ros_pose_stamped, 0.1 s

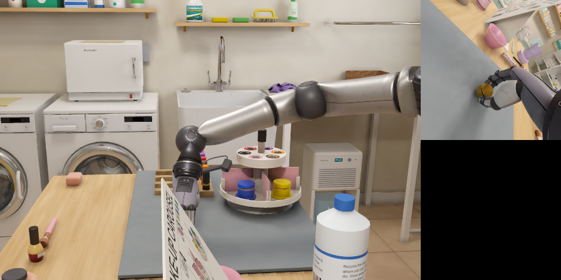R 523 -367 34, 0 0 -100, 50 86 0, 26, tips 13 20 104, 20 59 106, 5 58 105, -9 34 52. Base. Camera 835 512 486, -37 -89 -26, -93 38 1
pose: {position: {x: 0.5229, y: -0.3667, z: 0.0345}, orientation: {x: 0.260, y: 0.966, z: -0.001, w: 0.000}}
gripper: {position: 0.0262}
thumb: {thumb_x: 0.0127, thumb_y: 0.0195, thumb_z: 0.1044}
index: {index_x: 0.0202, index_y: 0.0588, index_z: 0.1055}
middle: {middle_x: 0.0052, middle_y: 0.0579, middle_z: 0.1051}
ring: {ring_x: -0.0086, ring_y: 0.0340, ring_z: 0.0524}
base: {forward: 0.0000, left: 0.0000, turn_left: 0.000}

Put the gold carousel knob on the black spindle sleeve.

pose: {position: {x: 0.5209, y: -0.3516, z: 0.0734}, orientation: {x: 0.230, y: 0.973, z: 0.000, w: 0.000}}
gripper: {position: 0.0110}
thumb: {thumb_x: 0.0127, thumb_y: 0.0295, thumb_z: 0.1024}
index: {index_x: 0.0192, index_y: 0.0528, index_z: 0.1035}
middle: {middle_x: 0.0052, middle_y: 0.0519, middle_z: 0.1031}
ring: {ring_x: -0.0086, ring_y: 0.0340, ring_z: 0.0504}
